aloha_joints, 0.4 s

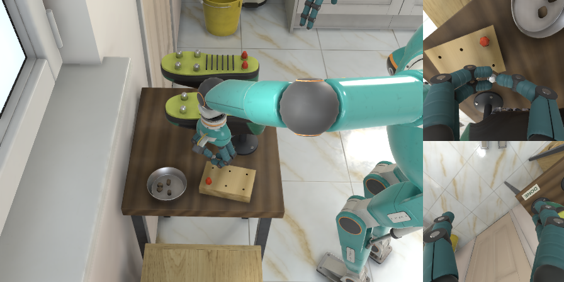R joints 115 44 -64 104 103 -100 -2, 421 -16 260, 0 0 -100, 0 100 0, 126, tips 0 -75 146, 12 74 147, -12 74 147. L joints -43 121 35 102 -72 55 25, 402 469 68, 0 0 -100, 99 11 0, 5, tips 0 13 129, 12 -10 131, -12 -9 131. Torso joints 425. Base. Camera -38 994 971, 41 -48 -77, -76 -65 1
[-0.744, 2.110, 0.607, 1.773, -1.252, 0.952, 0.439, 0.04, 0.000, 0.013, 0.129, 0.012, -0.010, 0.131, -0.012, -0.009, 0.131, 2.014, 0.763, -1.124, 1.816, 1.803, -1.738, -0.038, 1.00, 0.000, -0.075, 0.146, 0.012, 0.074, 0.147, -0.012, 0.074, 0.147, 0.425, 0.000, 0.000, 0.000]

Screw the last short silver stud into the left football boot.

[-0.476, 1.967, 0.641, 1.802, -1.278, 1.271, 1.208, 0.00, 0.000, 0.007, 0.126, 0.012, -0.004, 0.127, -0.012, -0.003, 0.127, 2.013, 0.763, -1.124, 1.815, 1.802, -1.737, -0.039, 1.00, 0.000, -0.075, 0.146, 0.012, 0.074, 0.147, -0.012, 0.074, 0.147, 0.425, 0.000, 0.000, 0.000]
